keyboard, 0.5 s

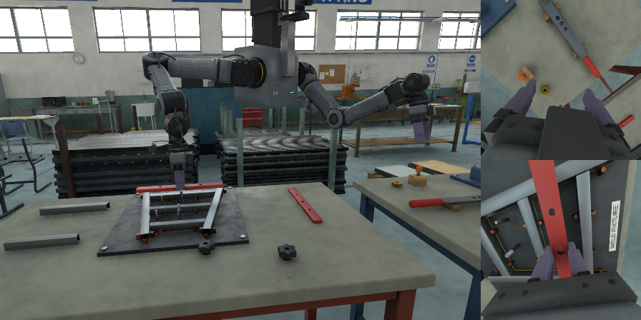R -219 330 936, 0 100 0, -13 0 99, 30. L 677 201 1032, 13 97 -21, -68 -7 -73, 94. Base. Camera 409, -1 25 97, 100 2 0

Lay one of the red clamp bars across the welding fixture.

R> f5 x30
